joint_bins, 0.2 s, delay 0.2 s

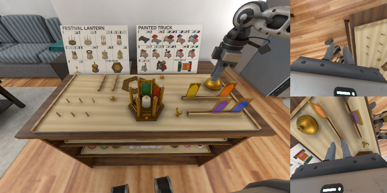R joints 113 66 -108 95 -80 92 -34, 444 -364 165, 0 1 -100, -89 46 0, 20. L joints 111 96 -90 119 -81 110 -101, 292 425 194, 0 0 -100, 81 -58 0, 30. Torso joints 353. Base. Head -9 46. Camera 120 -13 427, 69 -11 -72, -16 -99 0

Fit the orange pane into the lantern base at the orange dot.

124 137 130 112 122 129 79 47 128 128 128 128 128 128 128 69 128 128 128 128 128 128
